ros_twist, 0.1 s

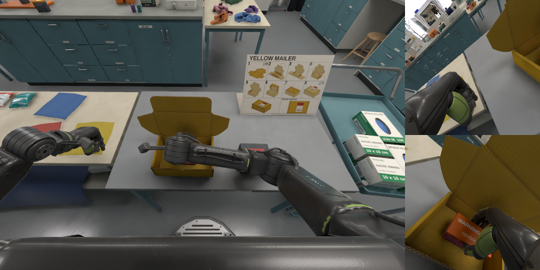R 405 84 885, 0 1 -100, 100 -3 0, 53, tips 15 15 124, 21 82 125, 4 83 125, -13 83 122, -27 80 109. L 387 380 939, 0 -1 -100, -100 0 0, 0, tips 21 -44 80, 17 -48 124, 6 -43 74, -10 -40 66, -22 -38 60. Base. Head 0 54. Camera 95 4 1431, 59 0 -81, 0 -100 0

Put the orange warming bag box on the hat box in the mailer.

right_twist: {linear: {x: 0.004, y: 0.015, z: -0.073}, angular: {x: 0.00, y: 0.00, z: 0.00}}
right_gripper: {position: 0.038}
right_thumb: {thumb_x: 0.000, thumb_y: 0.000, thumb_z: 0.000}
right_index: {index_x: 0.000, index_y: 0.000, index_z: 0.000}
right_middle: {middle_x: 0.000, middle_y: 0.000, middle_z: 0.000}
right_ring: {ring_x: 0.000, ring_y: 0.000, ring_z: 0.000}
right_little: {little_x: 0.000, little_y: 0.000, little_z: 0.000}
left_twist: {linear: {x: 0.000, y: 0.000, z: 0.000}, angular: {x: 0.00, y: 0.00, z: 0.00}}
left_gripper: {position: 0.000}
left_thumb: {thumb_x: 0.000, thumb_y: 0.000, thumb_z: 0.000}
left_index: {index_x: 0.000, index_y: 0.000, index_z: 0.000}
left_middle: {middle_x: 0.000, middle_y: 0.000, middle_z: 0.000}
left_ring: {ring_x: 0.000, ring_y: 0.000, ring_z: 0.000}
left_little: {little_x: 0.000, little_y: 0.000, little_z: 0.000}
cmd_vel: {linear: {x: 0.000, y: 0.000}, angular: {z: 0.00}}
head: {pan: 0.00, tilt: 0.00}
